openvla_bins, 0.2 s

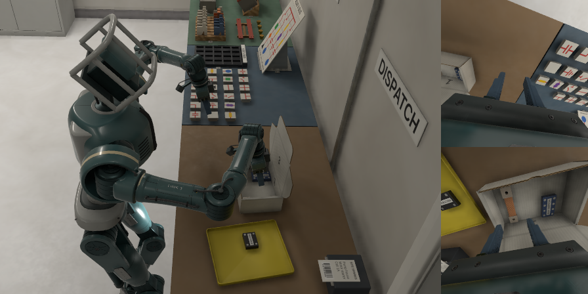R 139 105 1561, 17 72 67, -12 -66 74, 51. L -50 -159 1779, 22 73 65, -9 -65 75, 40. Base. Camera 2125, 3 -75 -66

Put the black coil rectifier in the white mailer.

121 151 101 128 126 128 195 128 128 128 128 128 128 92 128 128 128
